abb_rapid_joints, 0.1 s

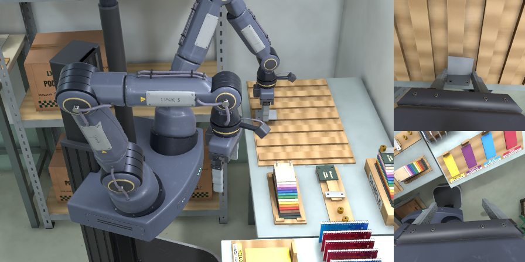R joints -19 0 -4 97 -19 89 17, 358 -225 313, 0 0 -100, 0 -100 0, 110. L joints 22 18 -21 119 -17 32 -10, 301 425 27, 0 0 -100, 30 -95 0, 57. Torso joints 490. Base. Camera 651 -1148 1170, -29 74 -61, 94 34 -4
T_ROB_R: MoveAbsJ [-19.5,-0.2,-3.8,97.3,-19.3,88.6,17.1], vmax, fine, tool0;
T_ROB_R: g_MoveTo 110.0;
T_ROB_L: MoveAbsJ [22.1,17.8,-20.6,119.5,-17.5,31.6,-9.9], vmax, fine, tool0;
T_ROB_L: g_MoveTo 56.7;
Set_torso [490.3];
Set_base [0.0,0.0,0.0];

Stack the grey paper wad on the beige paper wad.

T_ROB_L: MoveAbsJ [13.9,12.2,-17.7,120.8,-22.0,39.0,-9.3], vmax, fine, tool0;
T_ROB_L: g_MoveTo 46.7;
